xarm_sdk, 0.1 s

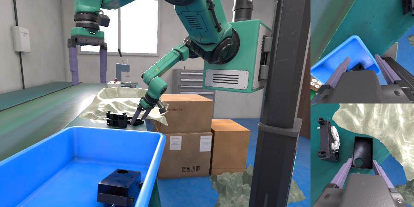R 499 56 18, 57 -1 -82, -1 -100 0, 63. L 331 428 254, 0 0 -100, 0 -100 0, 80. Camera -173 752 302, 61 -76 -20, -78 -63 2
right.set_servo_cartesian([498.6, 55.6, 17.9, 179.7, -34.9, -0.6])
right.set_gripper_position(670)
left.set_servo_cartesian([330.8, 427.8, 253.8, 179.9, 0.1, 0.0])
left.set_gripper_position(850)

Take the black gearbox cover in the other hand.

right.set_servo_cartesian([498.8, 55.6, 37.1, 180.1, -35.2, -0.9])
right.set_gripper_position(565)
left.set_servo_cartesian([342.5, 412.8, 250.8, 175.2, 0.2, 1.5])
